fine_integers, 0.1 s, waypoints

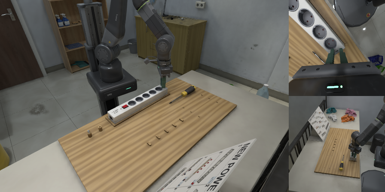R 381 176 72, -1 0 -100, -91 42 0, 16. Base. Camera 1012 -306 556, -71 41 -58, 52 86 -3
38131,17562,7200,16865,-26429,3,1626,0,0,0

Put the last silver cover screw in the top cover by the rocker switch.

38302,16929,8648,16886,-26450,-10,1626,3,19,1
